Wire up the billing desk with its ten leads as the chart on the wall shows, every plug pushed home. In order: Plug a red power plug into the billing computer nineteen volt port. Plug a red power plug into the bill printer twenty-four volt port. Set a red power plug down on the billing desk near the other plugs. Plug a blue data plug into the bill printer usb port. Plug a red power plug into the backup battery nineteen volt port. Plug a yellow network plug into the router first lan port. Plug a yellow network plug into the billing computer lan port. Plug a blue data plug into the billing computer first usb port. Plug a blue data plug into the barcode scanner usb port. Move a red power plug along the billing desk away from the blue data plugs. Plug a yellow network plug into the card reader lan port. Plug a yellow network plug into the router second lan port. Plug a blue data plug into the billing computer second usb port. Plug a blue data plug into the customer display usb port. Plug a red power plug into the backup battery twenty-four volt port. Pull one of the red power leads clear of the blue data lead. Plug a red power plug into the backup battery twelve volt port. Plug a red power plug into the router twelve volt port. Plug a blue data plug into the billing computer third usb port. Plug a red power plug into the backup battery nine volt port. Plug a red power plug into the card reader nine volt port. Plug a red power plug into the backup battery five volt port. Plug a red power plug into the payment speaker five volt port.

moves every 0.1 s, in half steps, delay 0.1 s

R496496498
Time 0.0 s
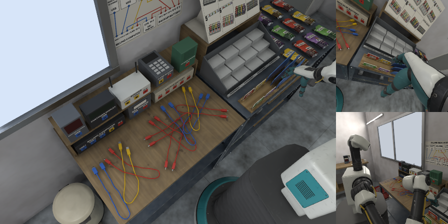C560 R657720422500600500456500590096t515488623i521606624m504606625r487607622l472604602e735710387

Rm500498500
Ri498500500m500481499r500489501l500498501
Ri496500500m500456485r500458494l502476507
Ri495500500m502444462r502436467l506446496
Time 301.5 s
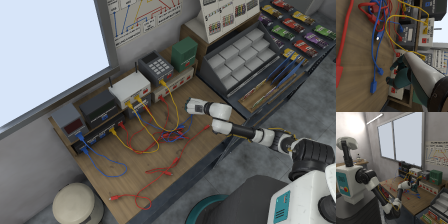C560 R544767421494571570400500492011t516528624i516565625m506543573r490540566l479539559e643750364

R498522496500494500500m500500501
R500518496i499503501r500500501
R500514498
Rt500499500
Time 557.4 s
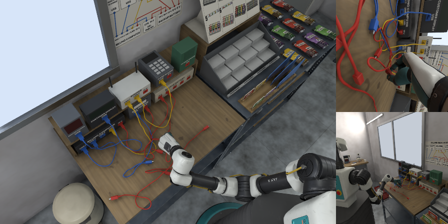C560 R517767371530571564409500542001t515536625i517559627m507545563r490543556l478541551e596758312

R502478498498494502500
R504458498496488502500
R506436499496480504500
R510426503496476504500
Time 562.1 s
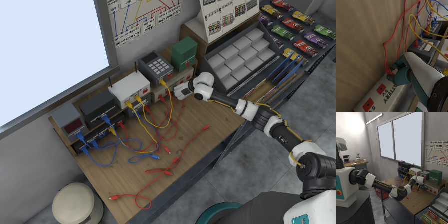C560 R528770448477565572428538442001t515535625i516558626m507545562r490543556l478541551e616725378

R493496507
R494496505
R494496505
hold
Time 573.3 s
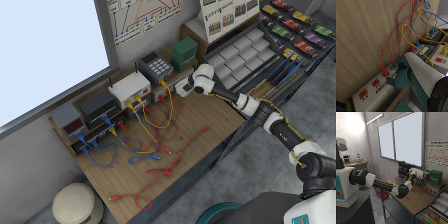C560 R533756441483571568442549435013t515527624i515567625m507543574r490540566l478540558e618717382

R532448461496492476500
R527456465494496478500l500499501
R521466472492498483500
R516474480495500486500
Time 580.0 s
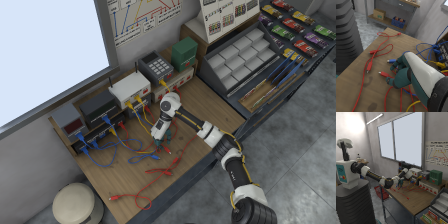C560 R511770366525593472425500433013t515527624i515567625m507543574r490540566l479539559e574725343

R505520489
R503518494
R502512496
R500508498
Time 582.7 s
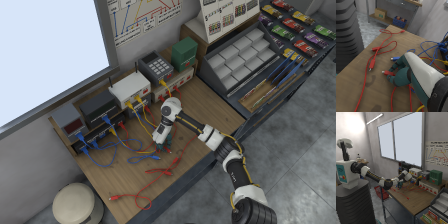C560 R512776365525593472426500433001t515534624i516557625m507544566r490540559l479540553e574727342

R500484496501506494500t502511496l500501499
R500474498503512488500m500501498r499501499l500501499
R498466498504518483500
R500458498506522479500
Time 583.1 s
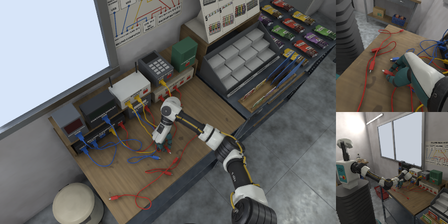C560 R512773364529591472422505437002t518534624i516557625m507544563r490541557l478541551e575726343

R500452498506526477500t500511497r500502499
R500446500506530477500
R500444500506532477500
R502442500506534477500
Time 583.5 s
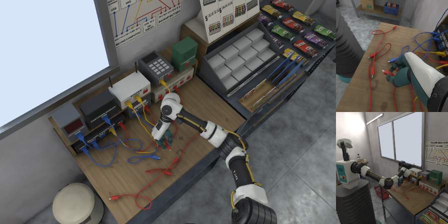C560 R512763365537587469414521454002t517534624i516557625m507545563r490543556l478542551e578721345

R502442502506534479500
R504438504504534480500
R505438506502534482500
R503440510502536482500
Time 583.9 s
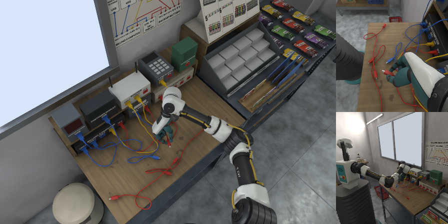C560 R513753365542583463410534473002t517534624i516557625m507545563r490543556l478542551e580716348

R502446516502538484500
R502450524503538486500
R501458530505538489500
R499464534507538489500
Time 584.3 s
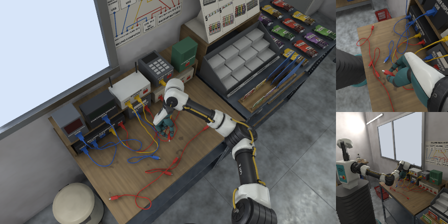C560 R513742369540579454410544498002t517534624i516557625m507545563r490543556l478542551e582709350

R500472536509538491500
R498476538511538491500
R498480540513538491500
R498484538515536490500t501513496i502488495
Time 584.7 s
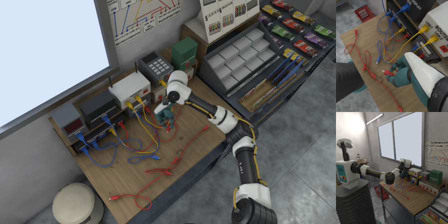C560 R513736376532579449417550524002t517534624i516557625m507545563r490543556l478542551e581706351

R498486538519534492500t500512497i501489496
R495488535519534492500t501514496i502487495
R495490533522534494500t500511496i501489496
R493492529522534494500t501513496i502487496
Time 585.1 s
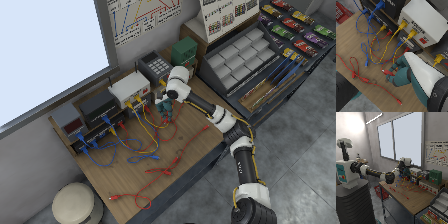C560 R511734385524584451429550550002t516534624i516557625m507545563r490543556l478542551e579707351

R493492527523534494500t501511496i502489496
R490492525522534496500t501512496i502487495
R490494523524532498500t501515495i503484494
R490496519524532498500t501511497i502489496
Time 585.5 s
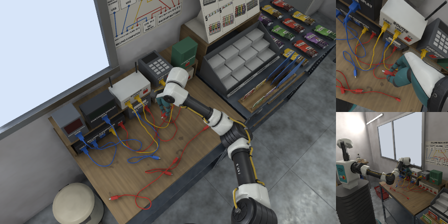C560 R509733392515591460448541575002t516534624i516557625m507545563r490543556l478542551e576711350

R490496517522532500500t501514496i502486495
R490496517522532502500t501512496i502487495
R490496517522534504500t501511497i502489496
R489498513522534504500
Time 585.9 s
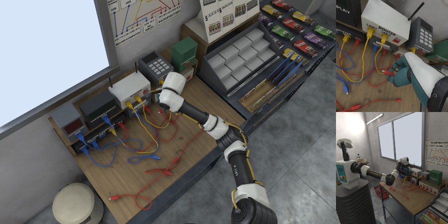C560 R506733397507596473467528590002t516534624i516557625m507545563r490543556l478542551e573716348

R489498511521534506500
R489498511521534508500t501513496i502487495
R489498513519534508500t501511497i501489496
R489498511517534508500t501511496
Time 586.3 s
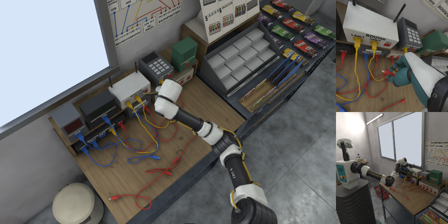C560 R504734401497599487490513599002t516534624i517557625m507545563r490543556l478542551e568722345

R489500511515536511500
R489500511515536513500
R489500511513536513500
R489498511513536513500
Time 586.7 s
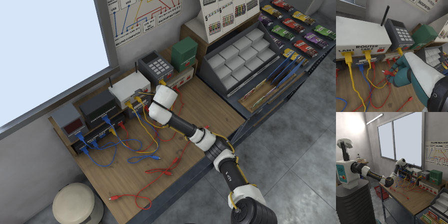C560 R501734404487599499514503599002t516534624i516557625m507545563r490543556l478542551e561728341

R489500511511536511500
R487500511511536511500
R487500511509538513500
R489500511509538513500
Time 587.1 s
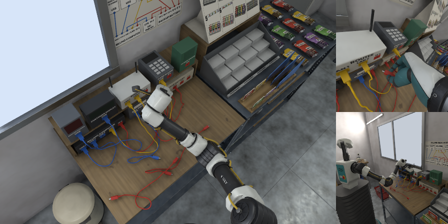C560 R498735408480597510539498592002t516534624i516557625m507545563r490543556l478542551e552731337

R489500511507538511500
R489498511505536510500
R489498509505532510500
R489498507505528508500
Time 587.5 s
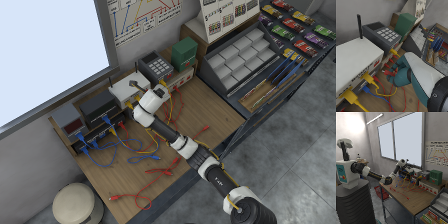C560 R496735411476595519559499580002t516534624i516557625m507545563r490543556l478542551e545731334

R491498507505526506500
R494498505505520506500
R496498502504514504500
R498498500502508502500
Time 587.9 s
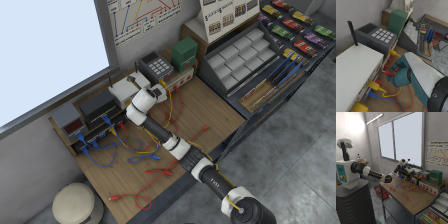C560 R493736413476593527574500567002t516534624i516557625m507545563r490543556l478542551e537729332

R500494500
R502494500500502502500
R502496498
hold
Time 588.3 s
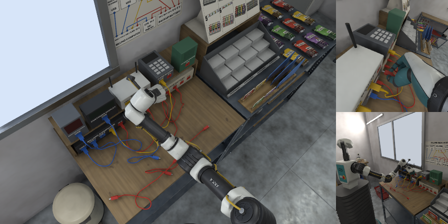C560 R493736414475593528576500565002t516534624i516557625m507545563r490543556l478542551e536729332

hold
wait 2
R496496502500502500500
R493496507
R493496507
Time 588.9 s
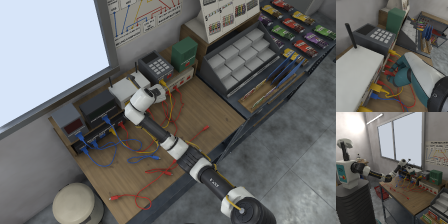C560 R492736414476593528576500565002t516534624i516557625m507545563r490543556l478542551e536728332

R495496507
R495496507
R494494505
hold
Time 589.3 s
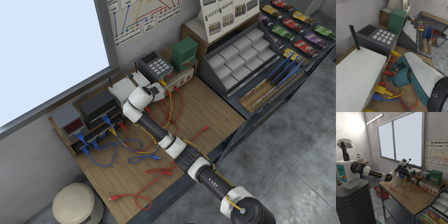C560 R491736416476593528576500564002t516534624i516557625m507545563r490543556l478542551e533726332

R498496500
Rt501514496i503486495
R500496498500500500500t501516495i503483493
Rt502519494i503480492
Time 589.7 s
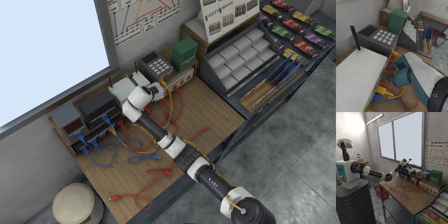C560 R491736416476593528577500564001t515535624i517557626m507545563r490543556l478542551e533726332

Rt503521492i504478490
Rt503519493i504480491
Rt503520492i505478490
Rt503523491i505476489
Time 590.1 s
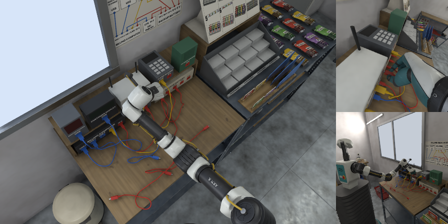C560 R491736416476593528577500564001t515535624i516557625m507545563r490543556l478542551e532726332

R498496500502502500500t504531485i507468483
R494498503504504504500t504532484i507467481
R490498503t505533484i507466481
R488498503
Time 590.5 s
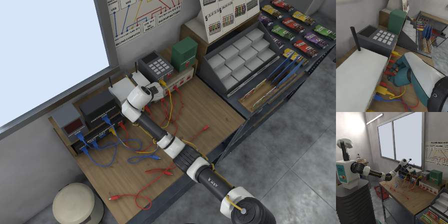C560 R490736417475592530578500563000t514536623i516557625m507545563r490543556l478542551e532725332

R486496505502500502500
R484498506
R484498504
R486498501
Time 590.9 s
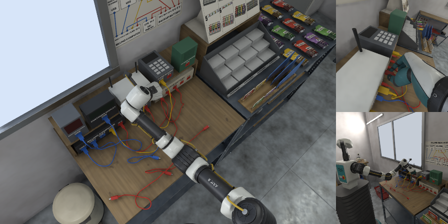C560 R489736418476592531578500562000t514537623i516558626m507545563r490543556l478542551e530724332

hold
R490498501
R494496501
R498496500
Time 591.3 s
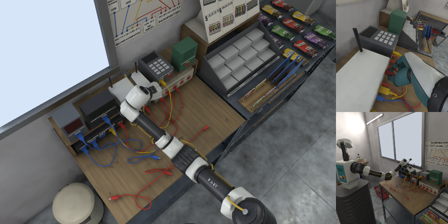C560 R489736418476592531578500562000t514537623i516558626m507545563r490543556l478542551e530724332

R502496498
R504496496t507531484i508464479
R504494496
R504494496
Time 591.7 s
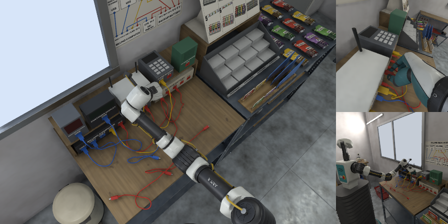C560 R489736417475592531578500563000t515536623i516557626m507545563r490543556l478542551e531725332

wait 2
R502494496t503522491i505474488
Rt501508498i501491497
Rt500499500i500501500
Rt500497500i500503500
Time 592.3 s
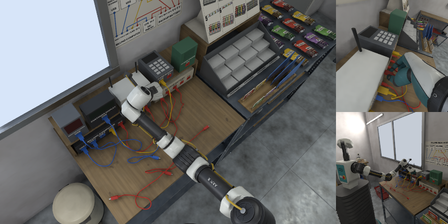C560 R489736417475592531578500563002t515535624i516558626m507545563r490543556l478542551e532725332

Rt500496500i499505500
Rt500492500i499508499m500499505r500498503l500499504
Rt500494500m500499504r500498506l500499503
Ri500504500m500499508r500499504l501498506
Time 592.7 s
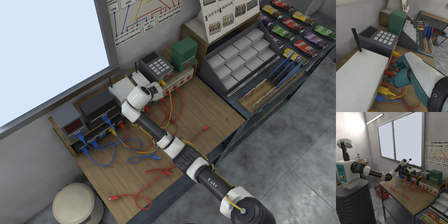C560 R490736417475592531578500563012t515528624i515566625m507544566r490541559l478541553e532725332

R504494496500500498500r500500502l500500503
R509486491504500496500m499501504r500500502l500500503
R515476484507502493500i500499500m499500502l500500502
R518470476513500489500m500500502r500500502
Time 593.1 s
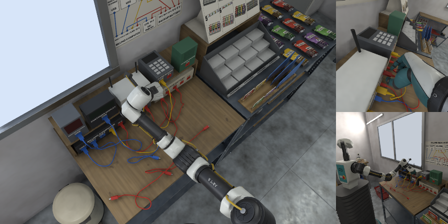C560 R491734416477592533578497562014t515527624i515567626m506544571r490541562l478540557e533726332

R519466470519496484500m500500502r500500502
R521472466522494482500m500500502r500500502l500500501
R523476464524494480500r500500502
R522482462522496480500
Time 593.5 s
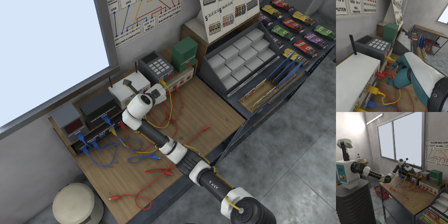C560 R495729411486589544575481563014t515527624i515567626m506543573r490541564l478540558e535731330

R523486464520496482500r500499501l501499501
R523490466517498484500r500499501
R519492470513498487500
R516492474511498489500
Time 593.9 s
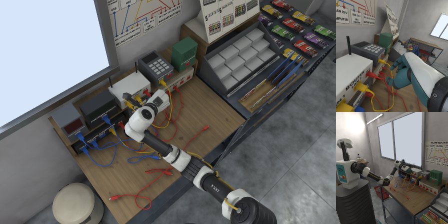C560 R500727405495583555570464561013t515527624i515567626m506543574r490540566l479539560e540738325

R512492481509500491500
R509494487
hold
hold
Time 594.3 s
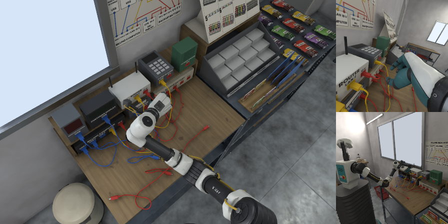C560 R502726402499580559568457559013t515527624i515567626m506543574r490540566l479539560e543742323

hold
B501503497
B505510489
B510520478
B516531466
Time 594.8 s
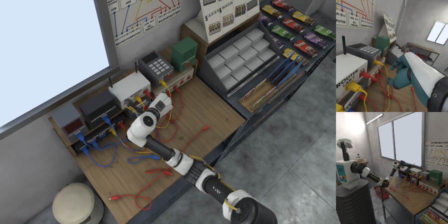C560 R505726402500581559570457558013t515527624i515567626m506543574r490540566l479539560e542742320

B521541457
B525548448
B529554441
B531557437
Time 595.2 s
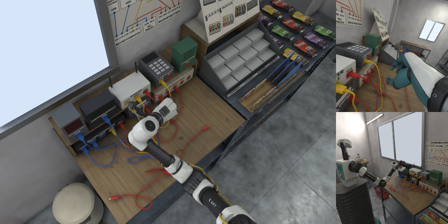C560 R512725394508580559577457548013t515527624i515567626m506543574r490540566l479539560e539742308

R500500502 B532558436
B531557437
B529554441
B527550445
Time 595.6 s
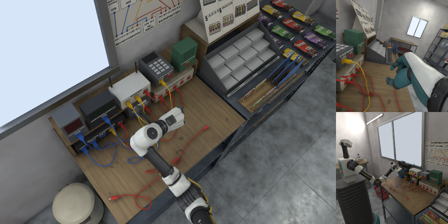C560 R521726384518580557583457535013t515527624i515567626m506543574r490540566l479539560e534741297

B522542454
B517533464
B512523474
B507513485
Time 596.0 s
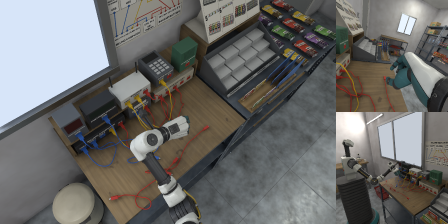C560 R527726374526580553588457522013t515527624i515567626m506543574r490540566l479539560e528741285

hold
hold
hold
hold
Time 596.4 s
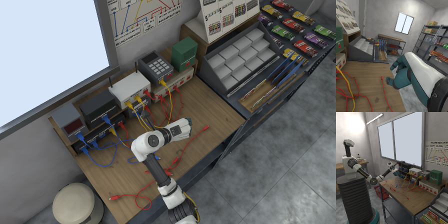C560 R529726373527581553588457520013t515527624i515567626m506543574r490540566l479539560e527741284

hold
hold
hold
hold
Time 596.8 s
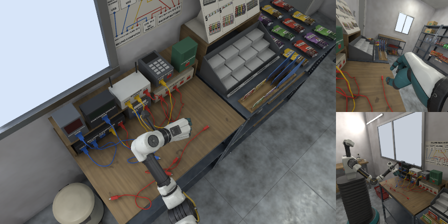C560 R528726373527581553588457520013t515527624i515567626m506543574r490540566l479539560e527742284

hold
hold
R485490487496498500500i500499500
R468484477488494501500t500504500i500494499r500500499l500500499
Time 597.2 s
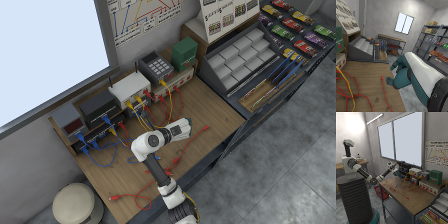C560 R528726373527581553588457520013t515527624i515567626m506543574r490540566l479539560e526742284

R459486474480490502500t500499501i500499500r500500501l500501500
R461492476476488502500t500503500i500495499r500500499l500500499
R464502477470484501500t500499500i500502500r500500501l500500501
R464508477466482499500
